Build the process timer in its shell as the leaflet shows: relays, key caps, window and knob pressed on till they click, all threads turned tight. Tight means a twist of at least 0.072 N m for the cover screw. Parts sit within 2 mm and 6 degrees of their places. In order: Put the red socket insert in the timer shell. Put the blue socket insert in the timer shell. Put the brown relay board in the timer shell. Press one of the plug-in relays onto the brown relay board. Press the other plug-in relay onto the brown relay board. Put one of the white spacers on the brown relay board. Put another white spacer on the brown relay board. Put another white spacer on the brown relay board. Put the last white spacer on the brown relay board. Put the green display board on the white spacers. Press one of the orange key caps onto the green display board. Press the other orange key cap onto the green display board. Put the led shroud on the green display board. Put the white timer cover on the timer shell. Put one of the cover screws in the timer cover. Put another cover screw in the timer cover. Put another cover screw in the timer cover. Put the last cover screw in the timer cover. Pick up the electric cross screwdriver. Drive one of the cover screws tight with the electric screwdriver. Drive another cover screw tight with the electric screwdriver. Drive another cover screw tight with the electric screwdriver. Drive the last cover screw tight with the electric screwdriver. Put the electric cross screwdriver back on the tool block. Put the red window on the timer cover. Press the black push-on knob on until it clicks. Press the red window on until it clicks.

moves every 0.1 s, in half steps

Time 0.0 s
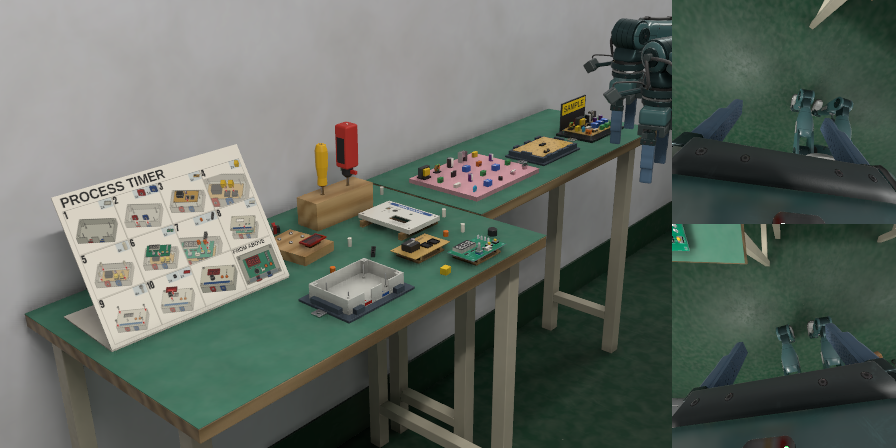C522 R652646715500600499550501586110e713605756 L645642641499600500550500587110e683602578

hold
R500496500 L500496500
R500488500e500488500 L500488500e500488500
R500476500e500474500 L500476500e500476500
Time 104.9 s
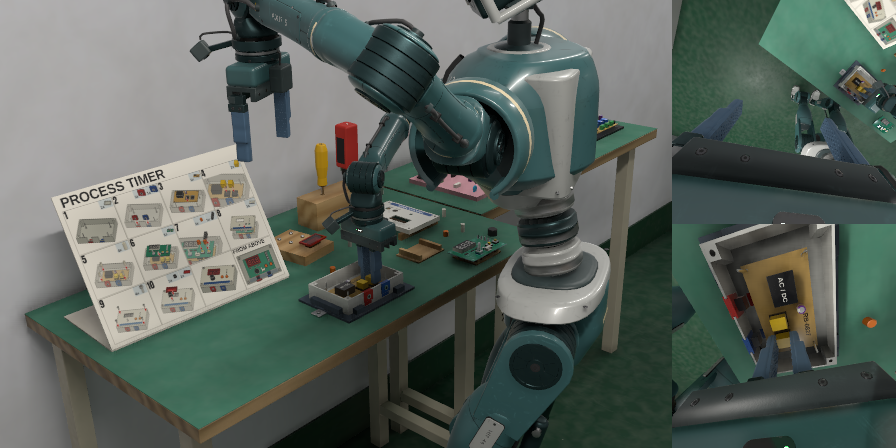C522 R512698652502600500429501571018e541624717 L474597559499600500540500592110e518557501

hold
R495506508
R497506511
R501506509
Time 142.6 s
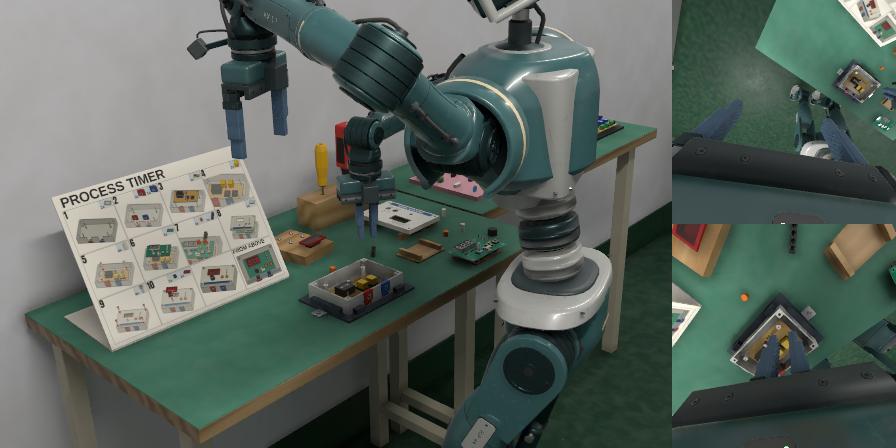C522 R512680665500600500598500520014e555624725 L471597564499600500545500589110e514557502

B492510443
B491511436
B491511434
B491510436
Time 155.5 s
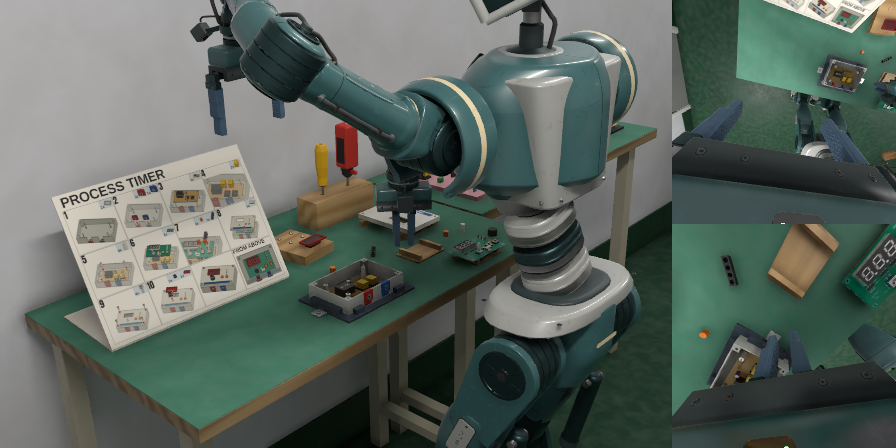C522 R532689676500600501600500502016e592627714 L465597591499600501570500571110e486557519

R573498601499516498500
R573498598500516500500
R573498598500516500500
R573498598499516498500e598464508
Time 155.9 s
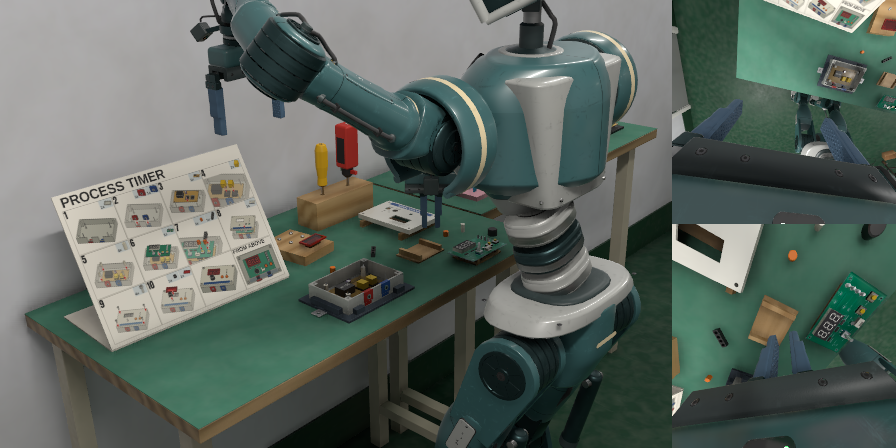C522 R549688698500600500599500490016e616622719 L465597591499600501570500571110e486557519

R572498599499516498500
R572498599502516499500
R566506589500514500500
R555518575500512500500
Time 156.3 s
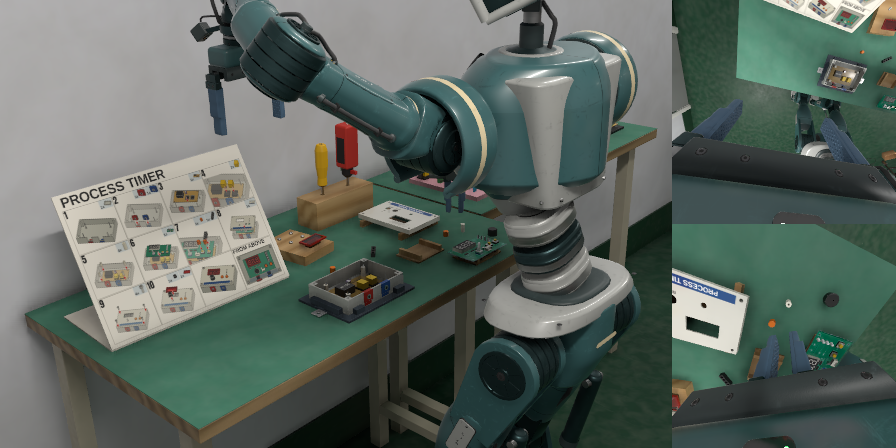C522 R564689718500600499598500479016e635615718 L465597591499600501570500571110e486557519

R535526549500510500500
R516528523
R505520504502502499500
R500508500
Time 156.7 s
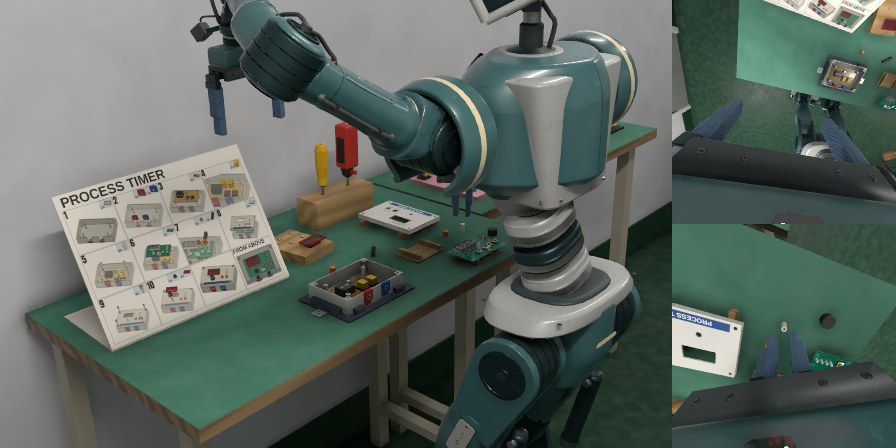C522 R567693722500600500597500475016e638616717 L465597591499600500570500571110e486557519

hold
hold
R501506502500500500510
R502516503
R503528505498502501500
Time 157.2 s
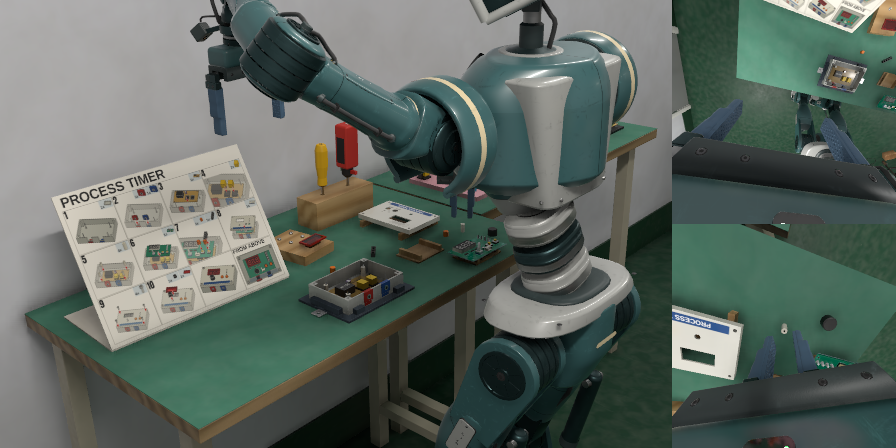C522 R568695723500600500597500475026e638616717 L465597591499600500570500571110e486557519

R503534505
R502530503
R500522500
R500512500
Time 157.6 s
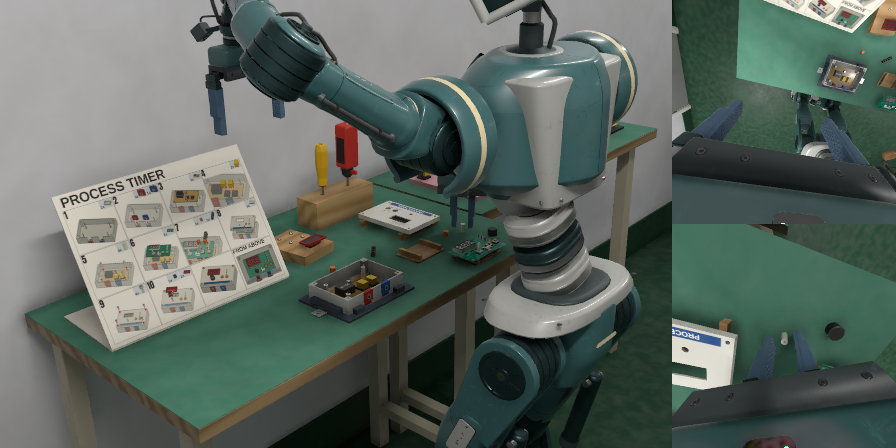C522 R568701723500600499597500474026e637619717 L465597591499600500570500571110e486557519

hold
hold
R500498500500500500474
hold
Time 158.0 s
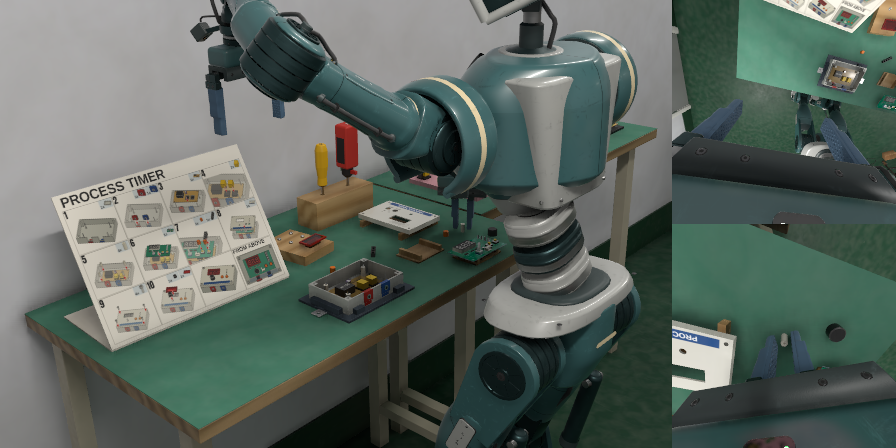C522 R568702723500600500597500474016e637619717 L465597591499600500570500571110e486557519

hold
hold
hold
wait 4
R500496500
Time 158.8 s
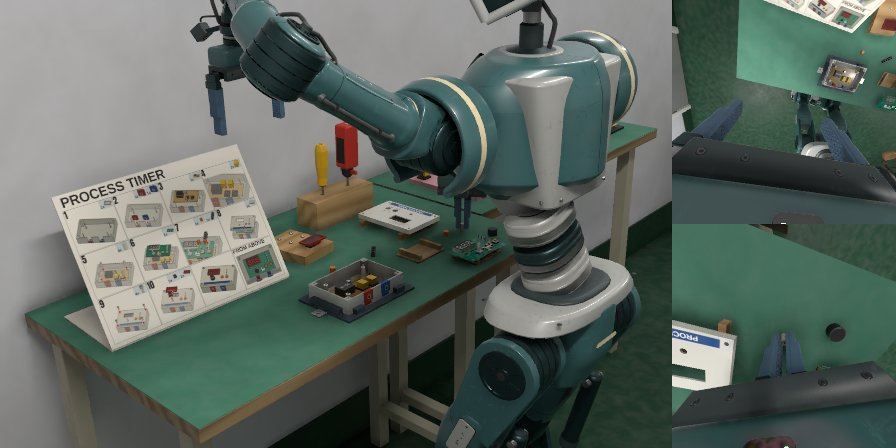C522 R568701723500600500597500474008e637619717 L465597591499600500570500571110e486557519

R499488498500498500500
R493472492500488500500
R487462482500478500500e496486505
R470464455500466500500e479492508
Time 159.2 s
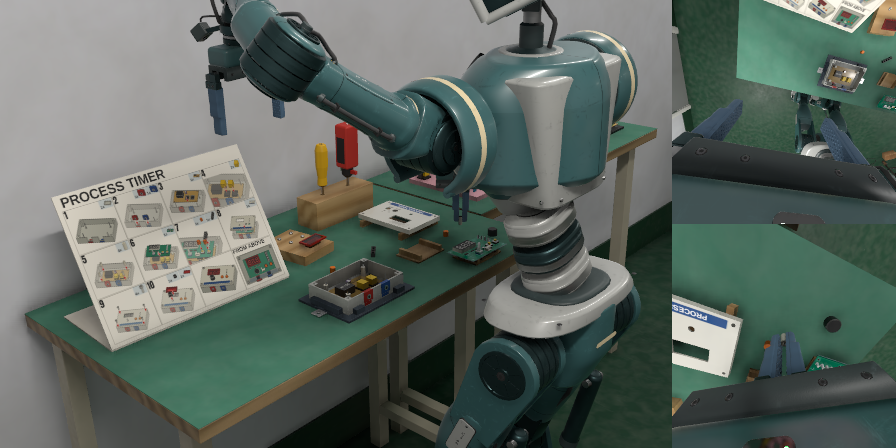C522 R566695721500600500599500486008e637617717 L465597591499600500570500571110e486557519

R453472426500454500500e460502510
R441478410500446500500e439512511
R436484406500444500500e426516510
R435486404500444500500
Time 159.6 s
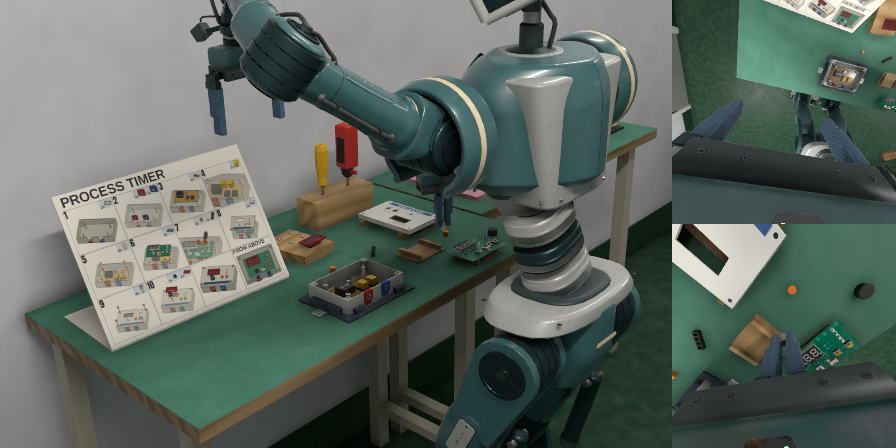C522 R553691701500600500597500526008e625619719 L465597591499600500570500571110e486557519

R435484401500444500500
R435484401500444500500
R434486402500444500500
R435486404500444500500e393508481
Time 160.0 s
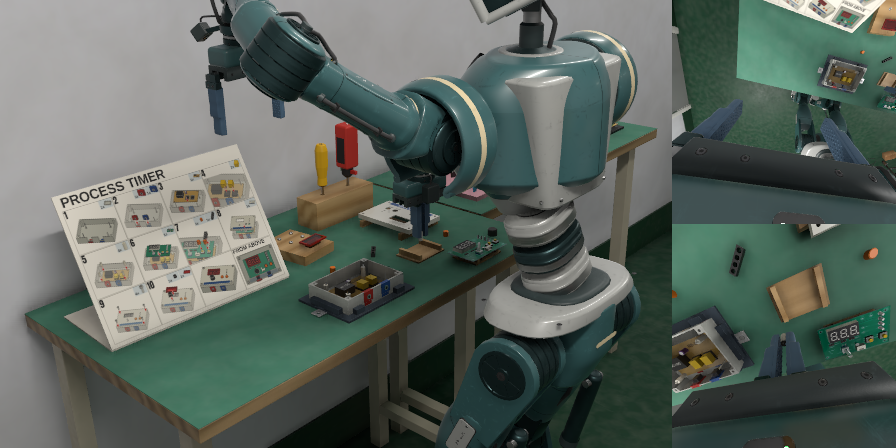C522 R538688679501600500577499564008e604623718 L465597591499600500570500571110e486556519

R435486404500444500500e393502474
R436486403500444500500e394502464
R438490405498444501500e399502456
R445500417498450501500
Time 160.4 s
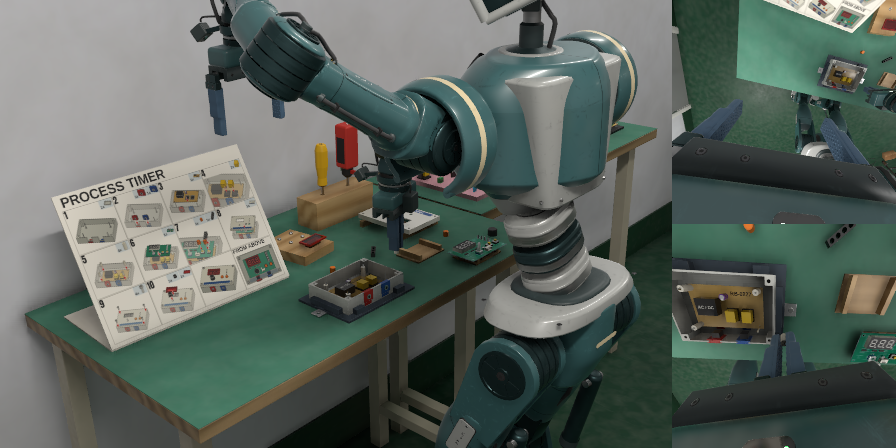C522 R524685659501600500544499590008e580623710 L465597591499600500570500571110e486556519

R455512434500460500500
R474520462501472502500
R492524486499484503500
R499516498498492501500
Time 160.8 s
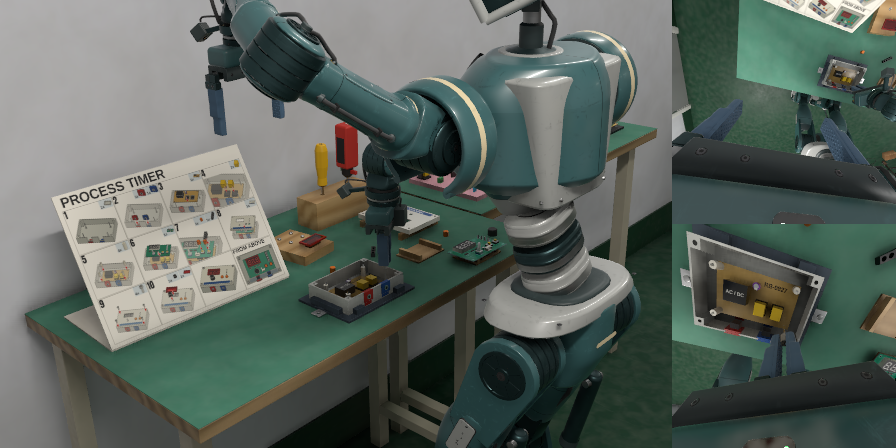C522 R519690652500600501527499596008e571625704 L465597591499600500570500571110e486557519

hold
R500500500
hold
hold
R500504500
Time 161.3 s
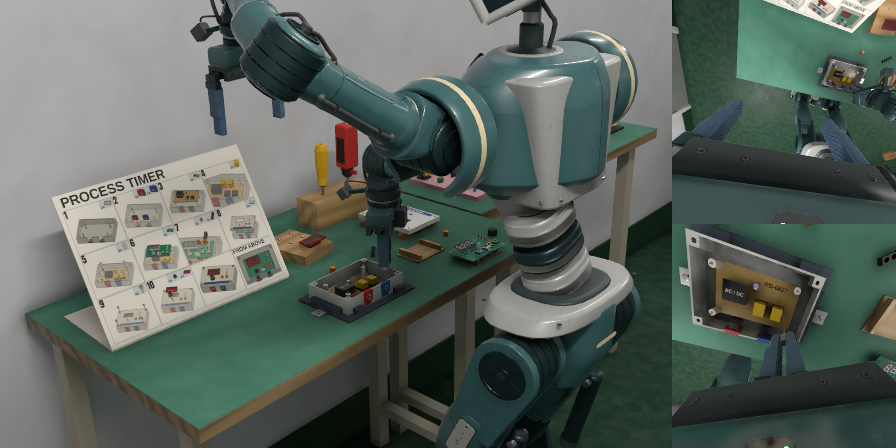C522 R519690652500600500526500597008e572626704 L465597591499600500570500571110e486557519

R500506500
R500508500
R500510500
R500510500
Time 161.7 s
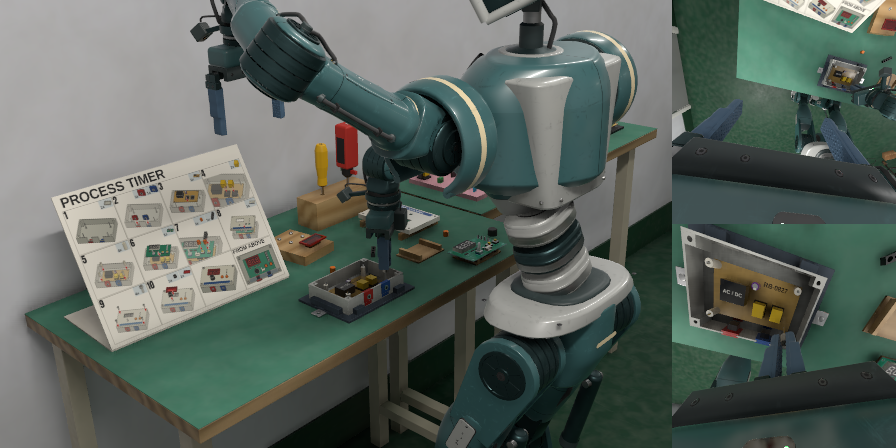C522 R519692652500600500526500597008e572626704 L465597591499600500570500571110e486557519

R500508500
R500508500
R500510500
R500512500
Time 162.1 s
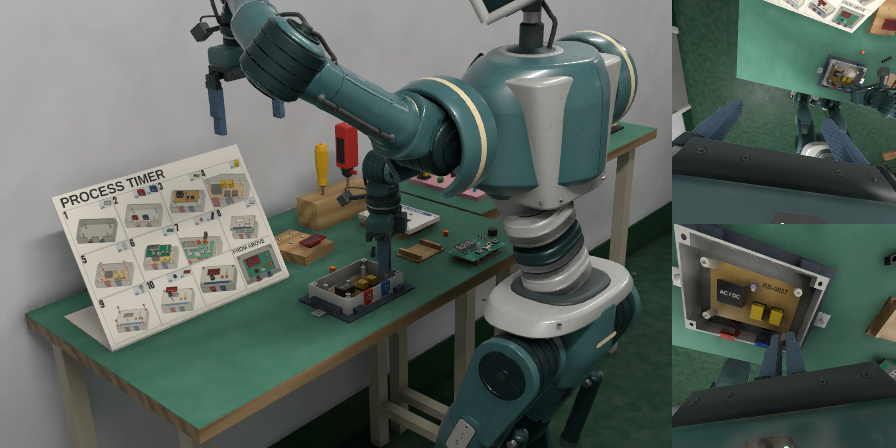C522 R519693652500600500526500597008e572627703 L465597591499600500570500571110e486557519

R500512500
R500510500
R500510500
R500510500
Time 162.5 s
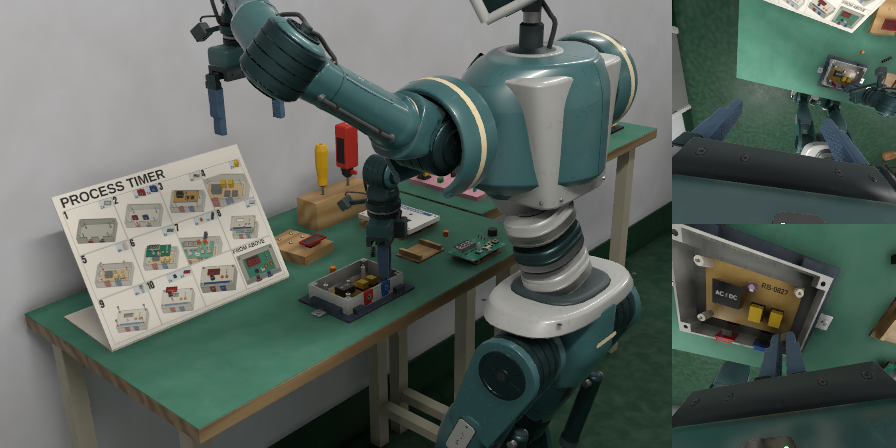C522 R519696652500600500526500597008e572629703 L465597591499600500570500571110e486557519

R500512500
R500512500
R500510500
R500508500
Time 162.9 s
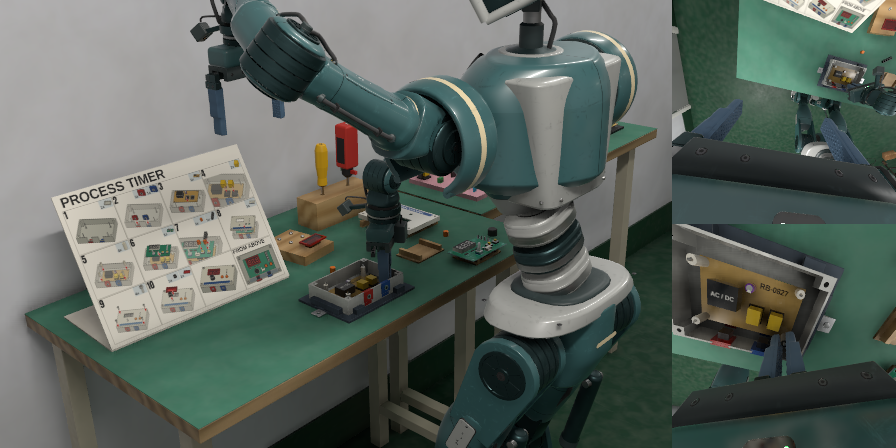C522 R519698652500600500526499597008e572630702 L465597591499600500570500571110e486557519

R500508500
hold
hold
R500500500
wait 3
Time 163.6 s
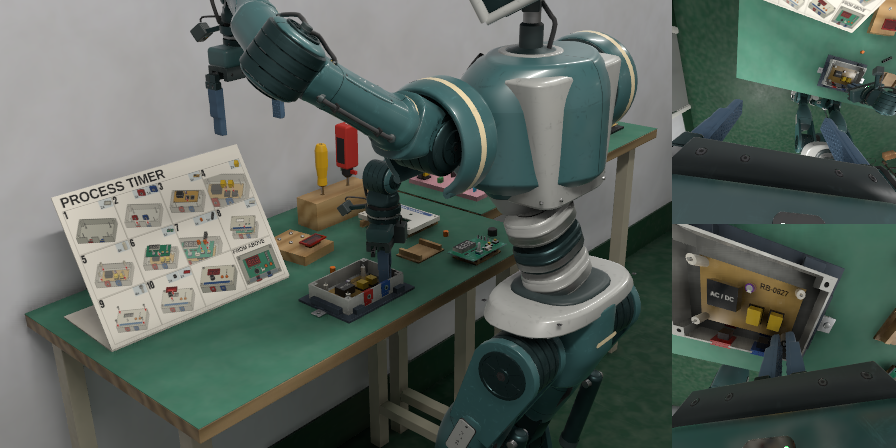C522 R519698652500600500526499597008e572630702 L465597591499600500570500571110e486557519

R498500501500500500510
R500500500500500500507
hold
R500500500
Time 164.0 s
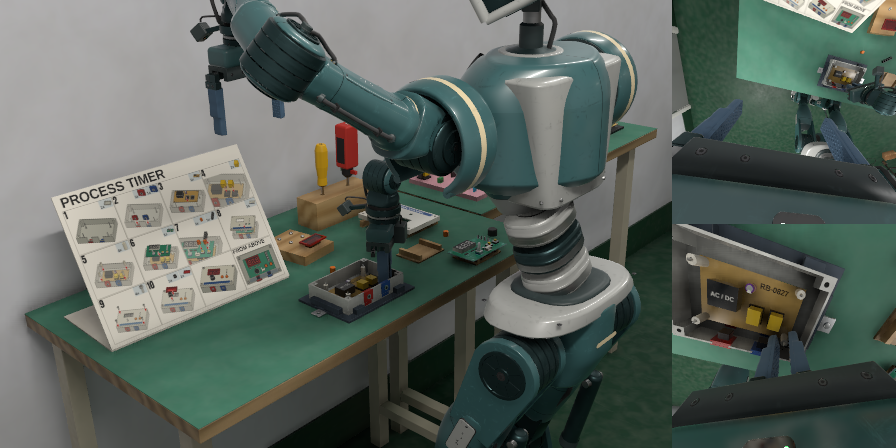C522 R519698652500600500526499597015e572630702 L465597591499600500570500571110e486557519

hold
R500496500
R500486500
R501468502
R500460500
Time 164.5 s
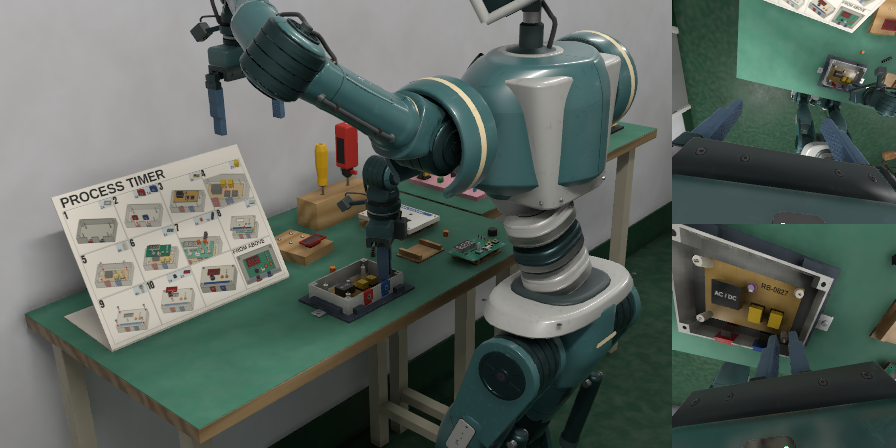C522 R519695652500600500526500597015e572628703 L465597591499600500570500571110e486557519

R500468500
R500480500
R500492500
hold
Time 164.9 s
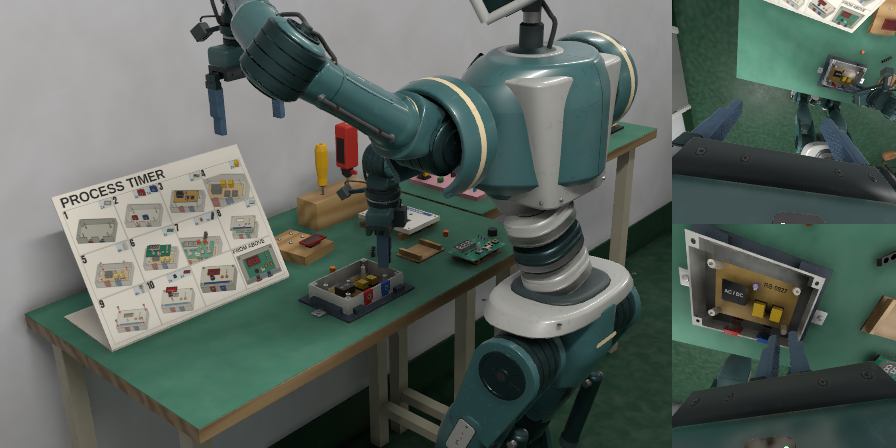C522 R519690652500600500526500597015e572626704 L465597591499600500570500571110e486557519

hold
R500490500500500500540
R504478502500498500540
R517468513501488502540
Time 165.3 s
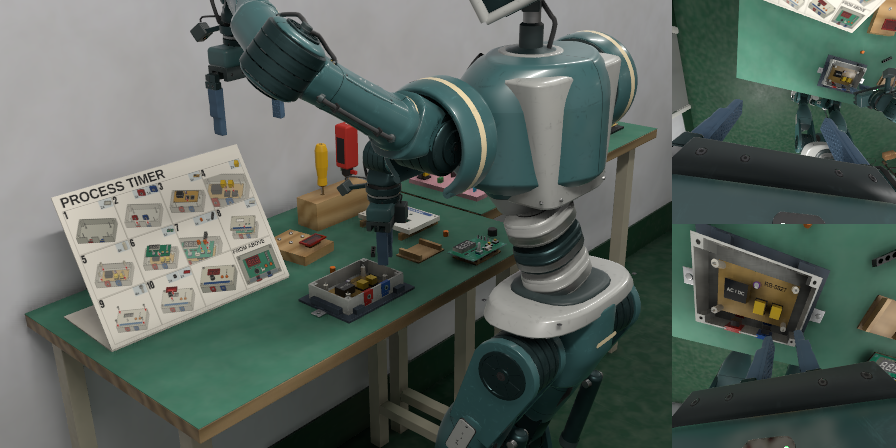C522 R520687652500600500524500597033e572625704 L465597591499600500570500571110e486557519

R537468527500474500540
R562480544500462500540
R581494561500452500540e586472553
R592504566500450500534e601470551
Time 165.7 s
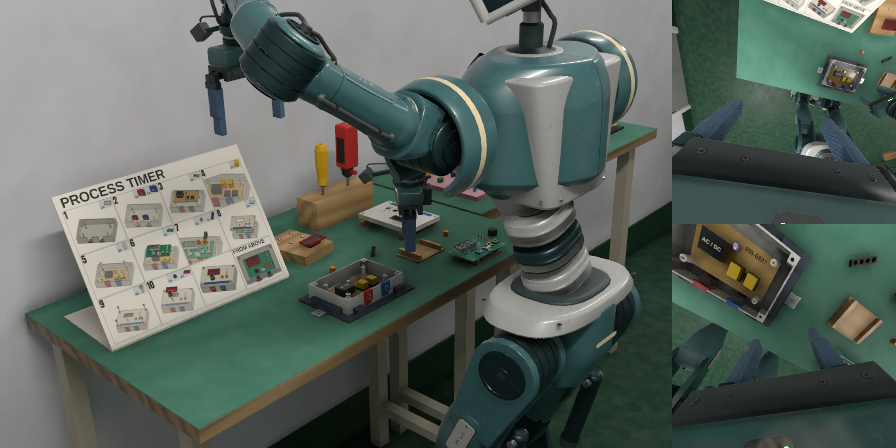C522 R535683663499600501494499600069e585620714 L465597591499600500570500571110e486557519

R593506568500450500500
R593506568499450498500
R594506567501450497500
R594508567502450499500
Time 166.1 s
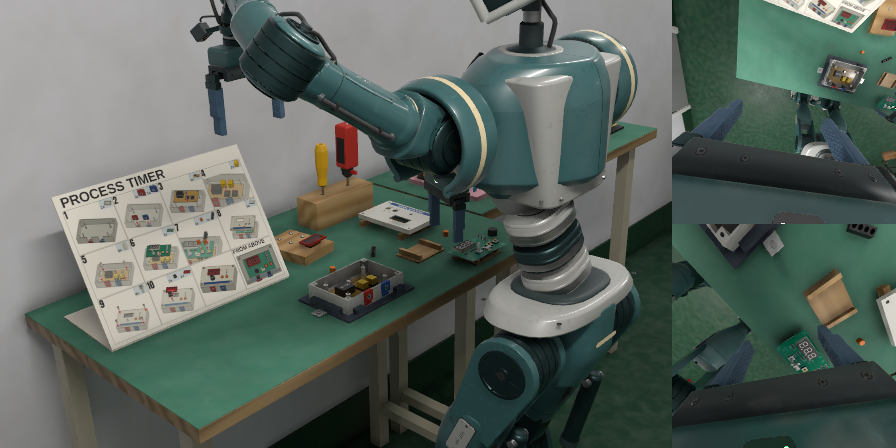C522 R555684677499600500458500591090e610614721 L465597591499600500570500571110e486556519

R589510565500450500500
R575518555500456500500
R558526542500464500500
R533530524501476497500
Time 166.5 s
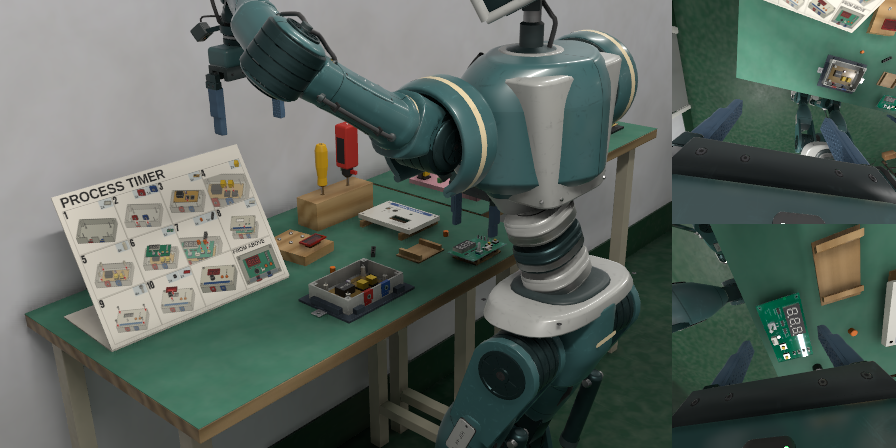C522 R570689688499600500433500574090e633610720 L465597591499600501570500571110e486556519

R511526510502486499500
R500514500500492500500
hold
R500500500
hold
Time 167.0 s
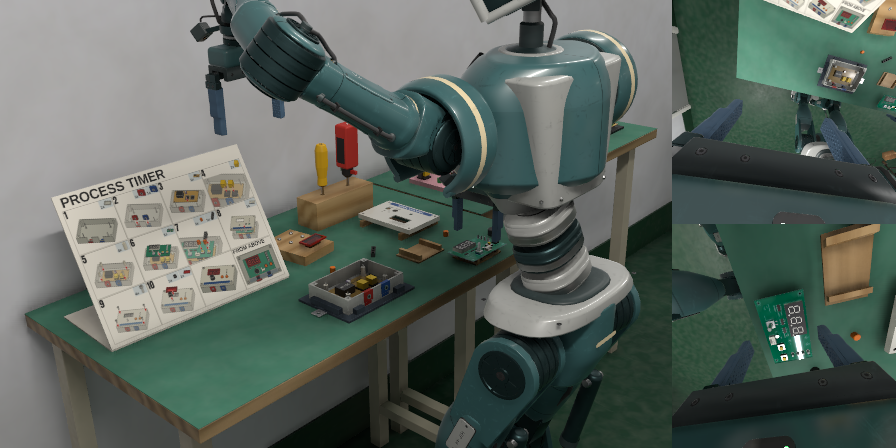C522 R571692689500600500429500570090e634611719 L465597591499600500570500571110e486556519

R500502500
R501508502
R500518504
R500530504502502499500e488506503
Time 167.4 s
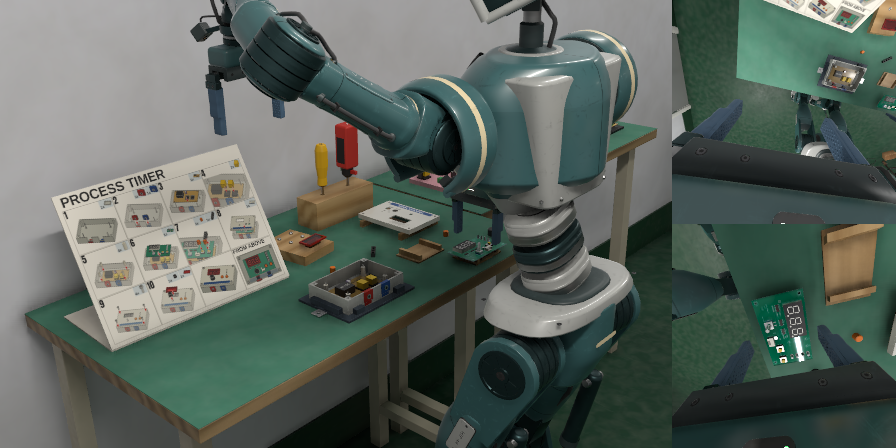C522 R571694689500600500429500570090e634611719 L465597591499600500570500571110e486556519

R500538504
R500534504
R500524500
R500512500
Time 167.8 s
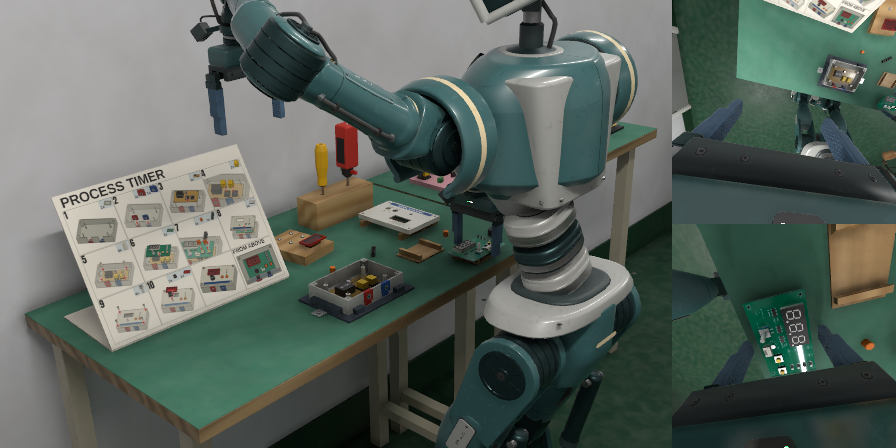C522 R571701690500600501429500571090e631614719 L465597591499600500570500571110e486557519

hold
hold
R500500500500500500460
R500500500500500500460
